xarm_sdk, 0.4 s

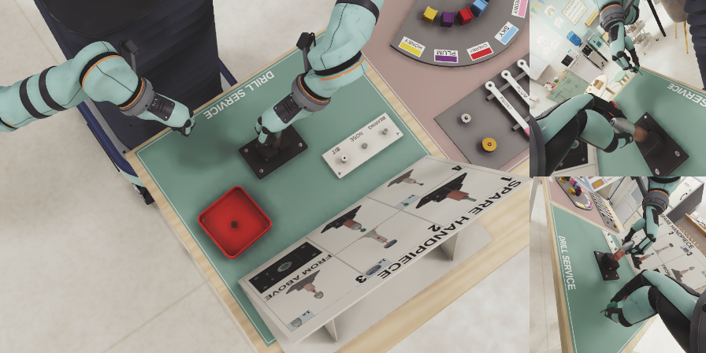R 389 -86 77, 4 3 -100, 83 55 5, 2, tips 12 29 104, 13 48 105, 6 38 53. L 498 42 102, 0 -1 -100, 1 100 -1, 15, tips 14 -24 104, 21 -54 106, 5 -50 105. Base. Camera 835 -232 1234, -24 18 -95, 58 82 1
right.set_servo_cartesian([389.3, -85.9, 77.1, 177.0, -0.1, 123.5])
right.set_gripper_position(20)
right.move_thumb(12.4, 28.7, 104.0)
right.move_index(13.3, 48.3, 105.2)
right.move_middle(5.6, 38.1, 52.8)
left.set_servo_cartesian([498.4, 42.5, 102.1, -179.4, -0.1, 179.5])
left.set_gripper_position(159)
left.move_thumb(14.2, -24.4, 104.4)
left.move_index(21.1, -54.1, 105.9)
left.move_middle(4.6, -50.0, 104.6)
base.move(0.0, 0.0, 0.0)

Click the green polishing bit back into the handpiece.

right.set_servo_cartesian([389.1, -86.1, 77.1, 177.0, -0.1, 123.5])
right.set_gripper_position(0)
right.move_thumb(13.5, 37.0, 102.0)
right.move_index(14.4, 39.6, 102.3)
left.set_servo_cartesian([497.0, 41.9, 101.4, -179.8, 0.1, 165.5])
left.set_gripper_position(0)
left.move_thumb(16.7, -53.4, 92.3)
left.move_index(17.1, -36.1, 98.9)
left.move_middle(4.4, -39.3, 99.0)
